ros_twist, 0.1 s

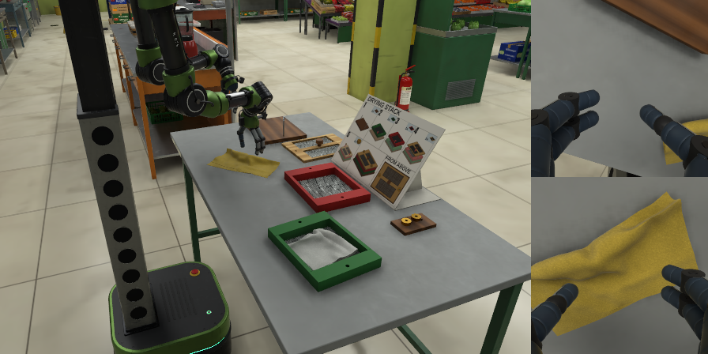R 412 28 79, 2 -3 -100, 37 -93 4, 83, tips 0 -51 146, 12 50 147, -12 49 146. L 422 323 149, 0 -1 -100, 33 -95 1, 40, tips 0 29 146, 12 -28 146, -12 -28 146. Base. Camera -76 -1428 746, 31 83 -46, 93 -36 -1

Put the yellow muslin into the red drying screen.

right_twist: {linear: {x: -0.042, y: 0.015, z: -0.001}, angular: {x: 0.00, y: -0.02, z: 0.67}}
right_gripper: {position: 0.083}
right_thumb: {thumb_x: 0.000, thumb_y: 0.000, thumb_z: 0.000}
right_index: {index_x: 0.000, index_y: 0.000, index_z: 0.000}
right_middle: {middle_x: 0.000, middle_y: 0.000, middle_z: 0.000}
left_twist: {linear: {x: 0.000, y: 0.000, z: 0.000}, angular: {x: 0.00, y: 0.00, z: 0.00}}
left_gripper: {position: 0.040}
left_thumb: {thumb_x: 0.000, thumb_y: 0.000, thumb_z: 0.000}
left_index: {index_x: 0.000, index_y: 0.000, index_z: 0.000}
left_middle: {middle_x: 0.000, middle_y: 0.000, middle_z: 0.000}
cmd_vel: {linear: {x: 0.000, y: 0.000}, angular: {z: 0.00}}
